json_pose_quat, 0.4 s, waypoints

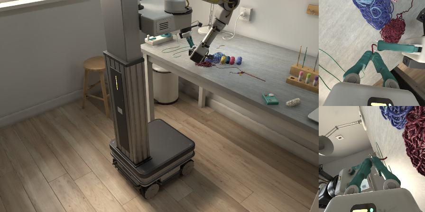R 326 -50 816, 69 70 -21, -15 -15 -98, 1. L 325 -12 837, 22 -32 -92, -81 -58 0, 0. Camera -835 -1164 1456, 52 66 -54, 78 -63 -3
{"right": {"position": [0.326, -0.050, 0.816], "rotation": [0.581, -0.720, 0.296, -0.238], "gripper": 0.001}, "left": {"position": [0.325, -0.012, 0.837], "rotation": [0.092, 0.871, -0.449, 0.175], "gripper": 0.000}}

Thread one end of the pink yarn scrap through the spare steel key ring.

{"right": {"position": [0.323, -0.045, 0.798], "rotation": [0.531, -0.758, 0.310, -0.218], "gripper": 0.000}, "left": {"position": [0.322, -0.008, 0.816]}}
